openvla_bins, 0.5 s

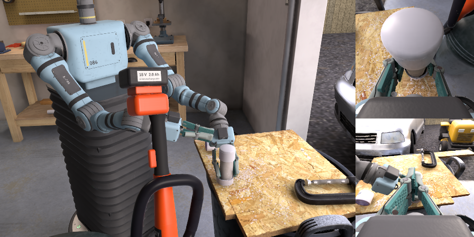R 91 53 898, 96 22 16, 5 45 -89, 0. L 160 171 956, 9 90 -43, -100 8 -4, 45. Camera 1333, -4 -91 -41

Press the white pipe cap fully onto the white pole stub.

165 132 130 121 121 125 0 128 128 128 128 128 128 65
